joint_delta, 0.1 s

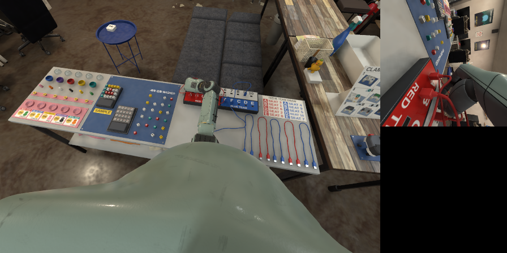R joints -2 29 61 48 -55 -115, 795 157 54, 67 4 -74, 3 100 8, 4, tips 19 40 148, 21 74 150, 8 52 86, -13 47 77. Torso joints 615. Base. Camera 93 14 845, 45 11 -88, 23 -97 0

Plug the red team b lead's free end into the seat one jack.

R499479521520526423508t502494501i500502500m500501503r500501503 B500500500
